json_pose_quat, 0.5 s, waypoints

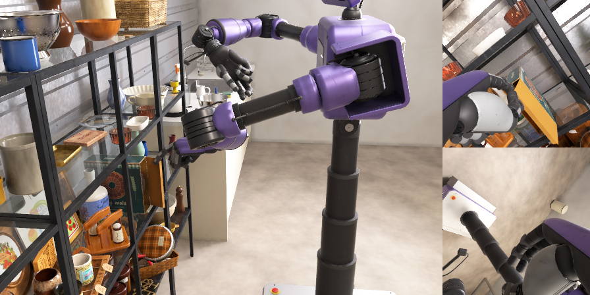R 467 -219 526, -42 82 -39, -58 -58 -57, 39, tips 26 49 217, 42 115 219, 11 115 219, -17 70 116, -38 68 104. L 724 -13 197, 42 2 -91, -90 -7 -42, 0, tips 57 -136 165, 50 -192 212, 9 -70 112, -17 -66 103, -39 -66 96. Camera 266 1652 983, 14 -92 -36, -99 -15 -2
{"right": {"position": [0.467, -0.219, 0.526], "rotation": [0.426, -0.816, 0.176, 0.348], "gripper": 0.039, "thumb": [0.026, 0.049, 0.217], "index": [0.042, 0.115, 0.219], "middle": [0.011, 0.115, 0.219], "ring": [-0.017, 0.070, 0.116], "little": [-0.038, 0.068, 0.104]}, "left": {"position": [0.724, -0.013, 0.197], "rotation": [0.156, -0.716, 0.663, -0.151], "gripper": 0.000, "thumb": [0.057, -0.136, 0.165], "index": [0.050, -0.192, 0.212], "middle": [0.009, -0.070, 0.112], "ring": [-0.017, -0.066, 0.103], "little": [-0.039, -0.066, 0.096]}}

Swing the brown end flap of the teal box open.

{"right": {"position": [0.457, -0.206, 0.505], "rotation": [0.380, -0.758, 0.330, 0.414], "gripper": 0.040, "thumb": [0.026, 0.048, 0.217], "little": [-0.037, 0.069, 0.105]}, "left": {"position": [0.735, -0.081, 0.180], "rotation": [0.190, -0.708, 0.657, -0.176], "index": [0.050, -0.192, 0.213], "middle": [0.009, -0.070, 0.113], "little": [-0.038, -0.065, 0.096]}}
